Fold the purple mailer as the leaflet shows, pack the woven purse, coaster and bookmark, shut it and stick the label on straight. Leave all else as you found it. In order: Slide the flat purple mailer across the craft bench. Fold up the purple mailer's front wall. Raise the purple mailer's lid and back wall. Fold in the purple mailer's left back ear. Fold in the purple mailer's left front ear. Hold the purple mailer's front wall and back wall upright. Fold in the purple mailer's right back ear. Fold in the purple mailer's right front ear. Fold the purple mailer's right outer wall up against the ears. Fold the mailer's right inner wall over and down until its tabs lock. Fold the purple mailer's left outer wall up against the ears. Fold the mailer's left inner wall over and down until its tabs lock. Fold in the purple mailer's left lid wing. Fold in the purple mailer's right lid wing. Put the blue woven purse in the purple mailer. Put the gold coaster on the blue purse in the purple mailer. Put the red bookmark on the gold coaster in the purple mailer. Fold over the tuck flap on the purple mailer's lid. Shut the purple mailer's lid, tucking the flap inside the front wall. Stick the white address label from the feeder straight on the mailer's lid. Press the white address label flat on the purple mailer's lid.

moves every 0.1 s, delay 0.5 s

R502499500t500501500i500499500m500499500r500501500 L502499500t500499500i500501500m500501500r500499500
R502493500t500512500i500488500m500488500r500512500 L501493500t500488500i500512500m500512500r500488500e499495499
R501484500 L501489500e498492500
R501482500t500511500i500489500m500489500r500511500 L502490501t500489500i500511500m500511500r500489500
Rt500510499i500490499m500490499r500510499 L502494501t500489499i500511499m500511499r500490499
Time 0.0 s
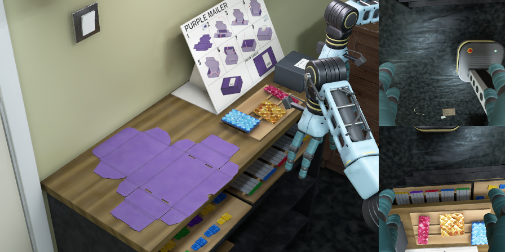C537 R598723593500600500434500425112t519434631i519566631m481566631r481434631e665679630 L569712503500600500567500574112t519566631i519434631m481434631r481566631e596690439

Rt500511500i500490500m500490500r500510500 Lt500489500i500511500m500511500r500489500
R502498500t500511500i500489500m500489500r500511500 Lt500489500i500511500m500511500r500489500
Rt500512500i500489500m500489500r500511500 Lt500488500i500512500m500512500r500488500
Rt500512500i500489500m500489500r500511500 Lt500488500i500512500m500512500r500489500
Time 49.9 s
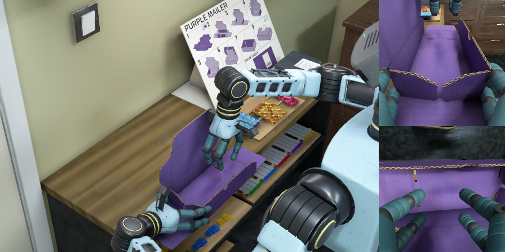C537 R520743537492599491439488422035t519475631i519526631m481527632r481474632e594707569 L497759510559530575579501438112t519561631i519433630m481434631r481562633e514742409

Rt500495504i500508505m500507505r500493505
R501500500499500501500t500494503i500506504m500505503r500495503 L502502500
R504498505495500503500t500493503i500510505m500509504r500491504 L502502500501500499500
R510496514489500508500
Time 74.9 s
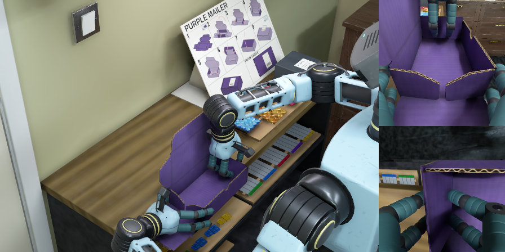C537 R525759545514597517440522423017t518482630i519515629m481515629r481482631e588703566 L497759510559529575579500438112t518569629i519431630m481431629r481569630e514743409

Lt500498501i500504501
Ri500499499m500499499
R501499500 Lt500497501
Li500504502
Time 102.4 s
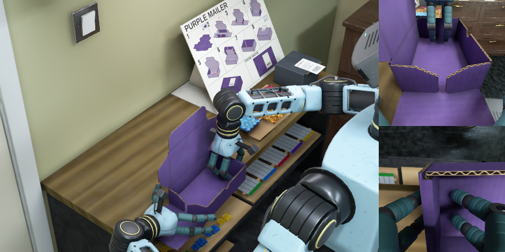C537 R524763546500600501443501418027t518476631i519519629m481520629r481476631e597715567 L495758506559529575579500438112t519587618i519413618m481413619r481587619e514741407

Ri500513503m500511503 L494490488504523522500t500486504i500514505m500511505r500487505
Ri500514503m500512503 L494492487504526523500t500488502i500512503m500513503r500487503
Ri500515503 L493492486503526523500t500488500i500512501m500511501r500489501
Rm500513503 L493491485502525522500t500489499i500513500m500513500r500487500
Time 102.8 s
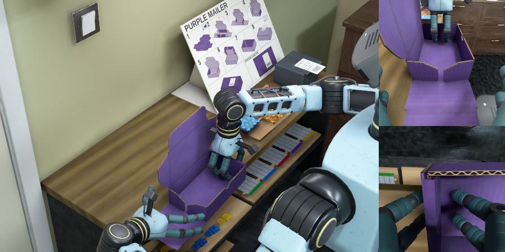C537 R524762546500600501443501418028t518476631i519520630m481521630r481475632e597715567 L490748497556532577580503440112t519575626i519424626m481424625r481576625e512736400

Ri500513503m500511503 L493490485502525522500t500489500i500512500m500512500r500488500
L495491487503523522500t500488500i500512500m500511500r500488500e481479501
Ri500507502 L498492489505521521500t500487500i500513500m500512500r500488500e485480496
Ri500504501m500505501 L503496491509518521500t500488500i500512500m500512500r500488500e494486490
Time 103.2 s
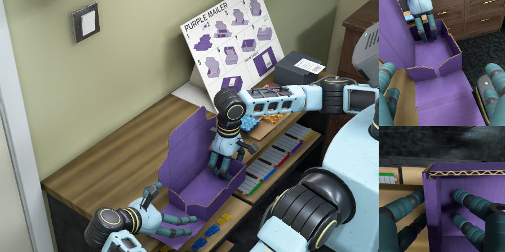C537 R524762547500600501443501418030t518476631i519521630m481522630r481475632e597715567 L488745492564544563559524423104t519559631i519438631m481438631r481562631e504732404

Ri500503501m500504501 L507500493515517522500t500488500i500512500m500511500r500488500e503494485
Ri500501501m500503501 L510504494520516524500t500488500i500512500m500512500r500488500
Ri500500501m500502501 L513506494523515526500t500488500i500512500m500512500r500488500
Ri500499500m500501500 L514507494524514526500t500495500i500512500m500512500r500488500
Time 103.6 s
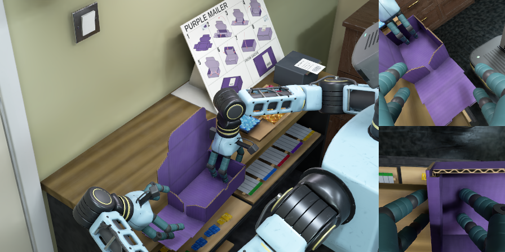C537 R524762546500600500443500418039t518476631i519530632m481528632r481475632e597715567 L486742487566560546527539412076t519544631i519452631m481451631r481548631e498725405

Ri500498500m500500501 L514507494524512525500t500495500i500505500m500511500r500493500
Ri500497500m500500501 L512507495521510521500t500498500i500505500m500506500r500494500
Ri500496500m500499500 L510506496516507516500i500502500m500502500r500498500
Ri500496500 L507504498510505510500t500495499i500508498m500506498r500492498
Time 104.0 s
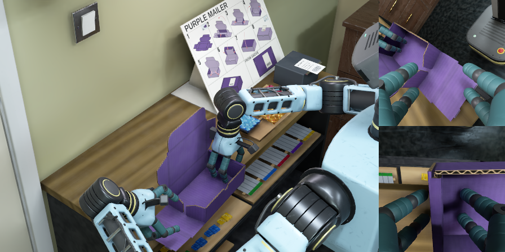C537 R524762546500600500443500418039t518476631i519530632m481528632r481475632e597715567 L488743484557568546497558418047t519529631i519466631m481464631r481535631e501724398

Ri500495500m500499500 L504502500505503505500t500499500i500502500m500502500r500498500
Ri500494500m500498500
Ri500494500
Ri500493500m500498500 Lt500501500
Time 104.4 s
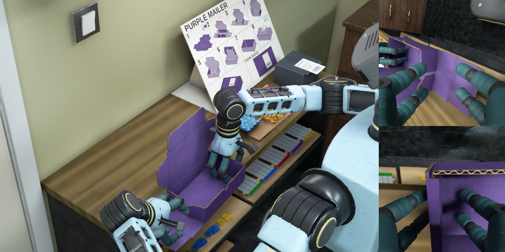C537 R524762546499600500443500418037t518476631i519529632m481527632r481475632e597715567 L492745482545568558468573439033t519523631i519474631m481475631r481526631e510727389

Ri500492499m500497500 Lt500501500
Ri500491499
Rm500497500
Ri500490499m500497500
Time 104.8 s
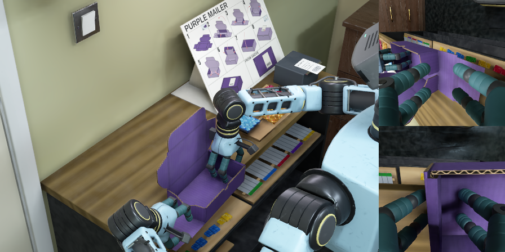C537 R524762546500600500443500418036t518476631i519528632m481526632r481475632e597715567 L493746482542567561462574445029t519522631i519477631m481477631r481523631e512728388

Ri500490499m500496500
Ri500489499
hold
Ri500489498
Rm500496499
Rm500495499
Ri500501500 L501501499
Ri500506501 L497508491502499499500
Ri500507501m500493500 L493518482503499498500
Ri500507501m500492500 L491530478505499496500
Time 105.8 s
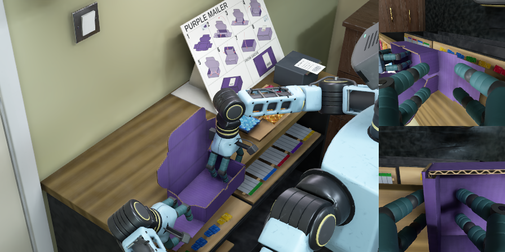C537 R524762546500600500443500418029t518476631i519521631m481526631r481475632e597715567 L493746482543567561462574445030t519523631i519477631m481477631r481523631e512728388

Ri500507501 L492539481507500495500
Ri500507501m500491500 L497541490508500495500
L502537499509500494500
Ri500506501m500491500 L508522510509500494500
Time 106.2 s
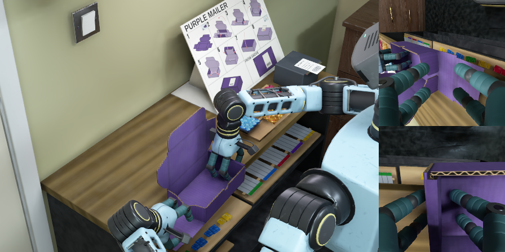C537 R524762546499600500443500418027t518476631i519518630m481527631r481475632e597715567 L492748480543566562462575446030t519523631i519477631m481477631r481523631e515729387

Rm500490500 L512504518509500494500
Ri500504502 L509485518
L502472515504499498500
Ri500501501m500490499 L491471515
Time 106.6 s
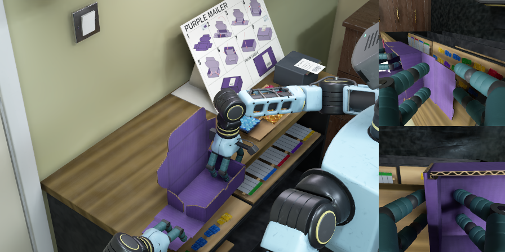C537 R524762546499600500443500418032t518476631i519523630m481526631r481475632e597715567 L489760475546557567467582453030t519523631i519477631m481477631r481523631e522734387

Ri500501501m500489499 L483476517
Ri500500501 L480481519
L482480519501500499500i500504500m500504500
Ri500499501m500496499 L490475518503500498500t500495499i500507498m500507498r500492498
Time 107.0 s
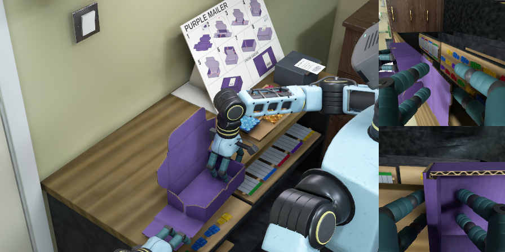C537 R524762546499600500443500418035t518476631i519526631m481526632r481475632e597715567 L492761480550548572473588461030t519523631i519477631m481477631r481523631e523737390

Rm500500499 L498470518505500497500t500490497i500513496m500514495r500485495
Ri500498501m500502500 L507469520509500495500t500486495i500518493m500519492r500479492
Rm500507501 L512470522512499492500t500489496m500515494r500484494
Ri500498501m500507501 L517476525514499490500t500491497i500511496m500511496r500488496
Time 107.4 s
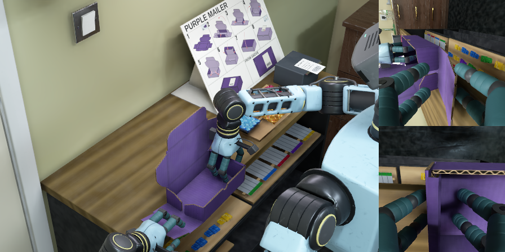C537 R524762546500600500443500418035t518476631i519527631m481518631r481475632e597715567 L487753485550547573474588461030t519523631i519477631m481477631r481524632e515736395

Ri500497501m500507500 L519481528515500490500t500498501i500500501m500500501r500499501
Rm500506500 L522489531516500490500t500502503i500494504m500497503r500503503
Rm500506500 L522496532517500489500t500503502r500503502
Ri500496501 L518506525514500491500t500499501i500499502m500501501r500499501
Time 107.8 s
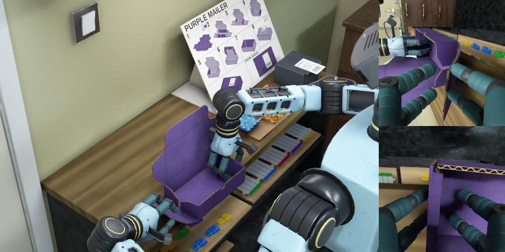C537 R524762546500600500443500418034t518476631i519526631m481517630r481475632e597715567 L486743492552539576477592468006t519514628i519491627m481492626r481509627e513737400

Rm500501500 L512515516510500494500i500502500m500503500r500497500
Rm500499500 L506518507504500497500t500501500i500499500m500499500r500501500
Ri500495501 L502516502499500500500t500508502i500491502m500491502r500509502
L501510500493499504500t500512503i500486503m500486503r500514503
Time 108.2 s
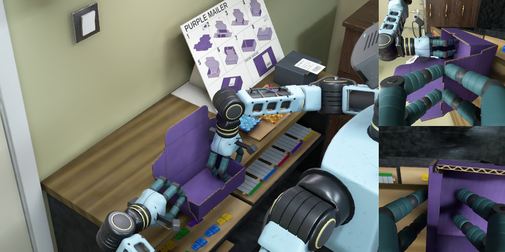C537 R524762546500600500442500418034t518476631i519526631m481523631r481475632e597715567 L493736501555519581489598484002t519511629i519493627m481492628r481508628e518744407

L501506500488499508500t500512502i500487502m500487502r500513502
L501502501485500511500t500511501
Ri500495500 L502500502482500512500t500510501
Rm500499500 L502498502481500513500t500508501
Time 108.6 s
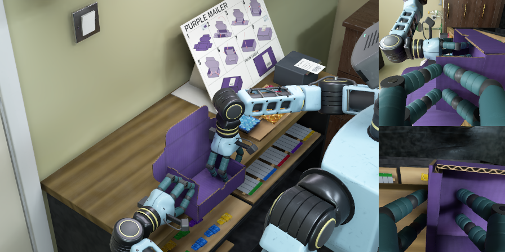C537 R524762546500600500442500418034t518476631i519526631m481525631r481475632e597715567 L496740506557506582497600495002t519510629i519492628m481492628r481508629e522747410

L502498502481500513500t500502501i500499501
L502498502481500513500t500498500i500500501
L502499502481500513500t500501500i500496501m500495500r500504500
L501501501481500513500i500495500
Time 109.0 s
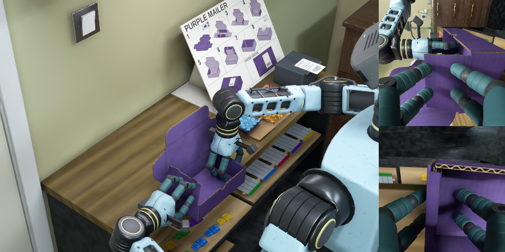C537 R523762546500600500442500418033t518476631i519525631m481524631r481475632e597715567 L496743506555522580488598482026t519521630i519479631m481479631r481521631e517744407

Ri500494500 L501504500482500513500t500505500i500492500m500493500r500507500
L500507500488500509500t500505500i500491500m500494500r500506500
Rm500501500 L500510500495500503500t500500499i500497500m500499500r500501500
L501510501505500497500t500498500
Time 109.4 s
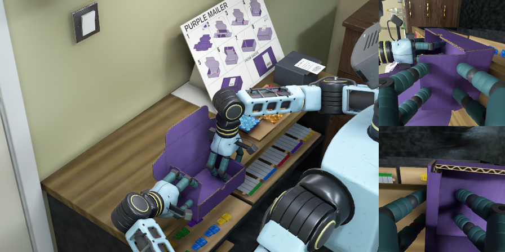C537 R523762546500600500442500418033t518476631i519525631m481524631r481475632e597715567 L496743506550547573473588461032t519525631i519477631m481478631r481522631e510738406

Ri500496501m500501501r500501499 L503510503512500492500i500502500
Ri500499501 L504509504516500490500i500503500
Ri500502502 L504507506516499490500i500504500
Ri500505502 L504504506511499493500i500504500
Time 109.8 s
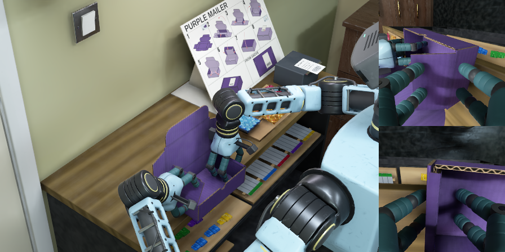C537 R524762546500600500442500418033t518476631i519525631m481524631r481475632e597715567 L496745506543566562463576446045t519530631i519468631m481471631r481529631e505734407

Ri500506502m500503502 L503502504i500505500
Ri500508502r500502500
Ri500509502 Li500504500
Ri500510502m500503502r500502500
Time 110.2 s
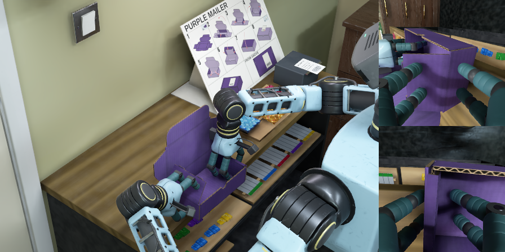C537 R524762546500600500443500418025t518476631i519517630m481523630r481475631e597715567 L497748507548553570470585457042t519527631i519469631m481472631r481527631e511739406

Ri500511502 L500500501500500500500i500505499
Ri500512502m500503502r500502499
Ri500512502
Rm500503502
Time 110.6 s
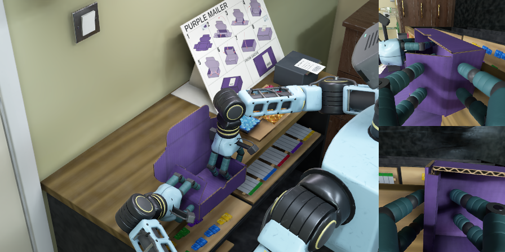C537 R524762546500600501443500418026t518476631i519518630m481523631r481475631e597715567 L498748508550545574474589463040t519527631i519471631m481472631r481527631e513740406

Ri500511502r500502500
L502501503496503503500i500502500m500501500r500499500
Ri500510502m500504502 L505501507489508508500
L505502509484509515500t500495500i500505500m500505500r500495500
L504503507483506521500
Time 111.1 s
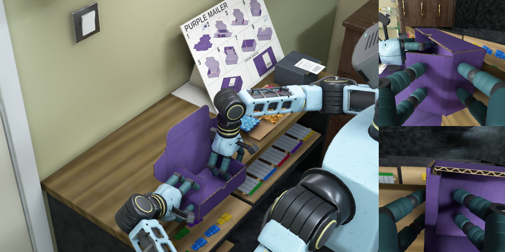C537 R524762546500600501443500418031t518476631i519522631m481523631r481476631e597715567 L497748508550545574475589463038t519527631i519473631m481472631r481527631e513740406

L503506504488500527500t500500499
L502508502494494532500t500495498i500509498m500507498r500492498
L502507501497490535500
Ri500509502 L502503500497488535500t500494499i500510498m500506498r500493498
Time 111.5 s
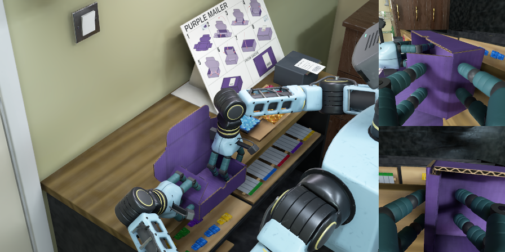C537 R524762546500600501443500418032t518476631i519524631m481523631r481476631e597715567 L498749509551555566465583457037t519527631i519473631m481473631r481526631e508738409

Rm500504501 L503499501494487533500m500504499
L503497502491485531500t500497500i500508498r500497499
L503495503489483530500t500497500m500503500r500497500
Ri500508502 L502495504489481529500i500506499
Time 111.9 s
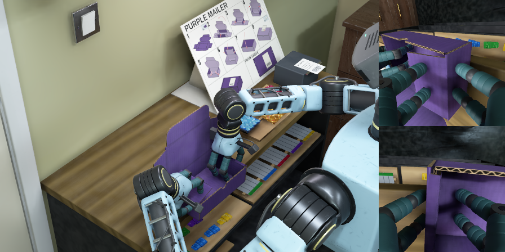C537 R524762546500600501443500418033t518476631i519525631m481524631r481476631e597715567 L499752510525576560442561446030t519522630i519476631m481480630r481520630e504734407

L501497504489479529500t500496500m500502500r500497500
L501499503489477530500m500502500
Rr500501499 L501500503490476528500t500496499i500505500m500502500r500498500
L501499504492478526500e514514546
